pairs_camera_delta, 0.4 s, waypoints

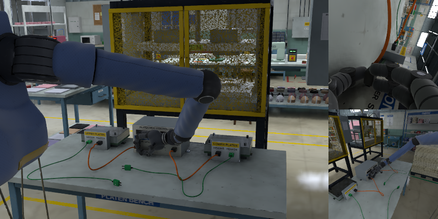R -147 177 1898, -81 17 56, -36 -90 -24, 8, tips 0 -41 174, 15 -13 157, -15 -7 161. Base. Camera 700, -3 -97 -24

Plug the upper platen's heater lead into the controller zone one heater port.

position x=+2 y=-3 z=+8 rotation rx=+0.6 ry=-0.1 rz=-0.2 grip=-8 thumb thumb_x=+0 thumb_y=+12 thumb_z=-3 index index_x=+0 index_y=+4 index_z=+2 middle middle_x=+0 middle_y=-13 middle_z=-12
